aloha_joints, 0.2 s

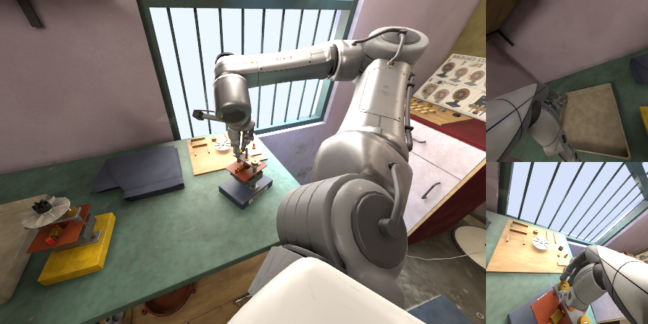R joints 126 108 -119 132 -109 96 -70, 406 -461 156, 2 -1 -100, 37 -93 2, 16, tips 16 34 134, 26 67 135, 6 66 134, -11 44 70. L joints 77 57 -44 115 66 -99 66, 658 189 276, 0 0 -100, -100 0 0, 104, tips 9 10 133, 25 -112 135, 6 -113 135, -11 -113 131. Torso joints 629. Base. Head -54 38. Camera 104 -71 499, 46 -63 -62, -81 -59 0
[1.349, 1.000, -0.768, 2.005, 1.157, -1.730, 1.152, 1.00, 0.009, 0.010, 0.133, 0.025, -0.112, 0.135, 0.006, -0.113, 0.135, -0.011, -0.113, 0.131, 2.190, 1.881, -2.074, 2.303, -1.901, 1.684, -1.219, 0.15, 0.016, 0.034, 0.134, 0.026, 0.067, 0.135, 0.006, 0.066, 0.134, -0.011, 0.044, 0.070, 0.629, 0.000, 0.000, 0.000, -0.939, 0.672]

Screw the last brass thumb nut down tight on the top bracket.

[1.352, 1.000, -0.767, 2.004, 1.160, -1.732, 1.151, 1.00, 0.009, 0.010, 0.133, 0.025, -0.112, 0.135, 0.006, -0.113, 0.135, -0.011, -0.113, 0.131, 2.186, 1.708, -2.147, 2.178, -1.733, 1.807, -0.815, 0.00, 0.017, 0.051, 0.129, 0.025, 0.058, 0.133, 0.006, 0.060, 0.132, -0.011, 0.044, 0.067, 0.627, 0.000, 0.000, 0.000, -0.938, 0.672]
